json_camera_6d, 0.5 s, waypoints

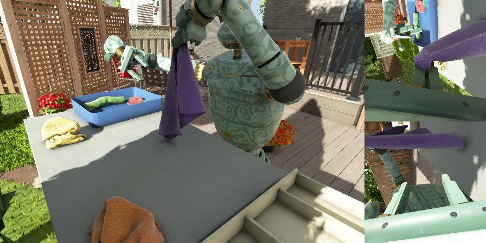R -173 -215 914, 70 65 -30, -49 74 47, 60. L -20 -247 654, -52 26 82, 11 97 -24, 3. Base. Camera 1232, 1 -92 -39
{"right": {"position": [-0.173, -0.215, 0.914], "rotation": [-0.530, 0.180, -0.829, -0.485, 0.737, 0.470], "gripper": 0.060}, "left": {"position": [-0.020, -0.247, 0.654], "rotation": [0.850, 0.034, 0.526, 0.107, 0.966, -0.236], "gripper": 0.003}, "base": [0.000, 0.000, 0.000]}

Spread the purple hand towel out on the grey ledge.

{"right": {"position": [-0.180, -0.205, 0.918], "rotation": [-0.677, 0.415, -0.608, -0.254, 0.644, 0.722], "gripper": 0.060}, "left": {"position": [-0.025, -0.269, 0.640], "rotation": [0.832, 0.284, 0.477, -0.098, 0.921, -0.378], "gripper": 0.002}, "base": [0.000, 0.000, 0.000]}
